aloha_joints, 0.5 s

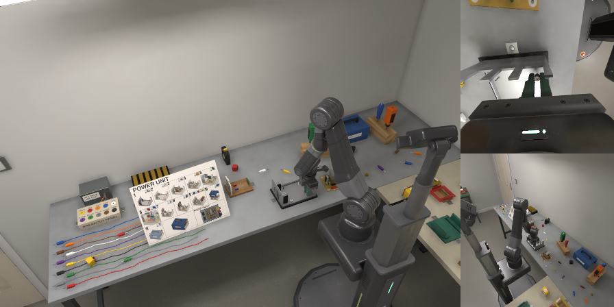R joints -28 36 122 0 22 -62, 354 83 34, 0 0 -100, -100 0 0, 10. Torso joints 503. Base. Camera -722 775 1470, 71 -20 -67, -34 -94 -8
[-0.489, 0.626, 2.134, -0.001, 0.385, -1.082, 0.09, 0.503, 0.000, 0.000, 0.000]

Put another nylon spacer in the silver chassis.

[-0.489, 0.645, 2.136, -0.001, 0.364, -1.081, 0.23, 0.503, 0.000, 0.000, 0.000]
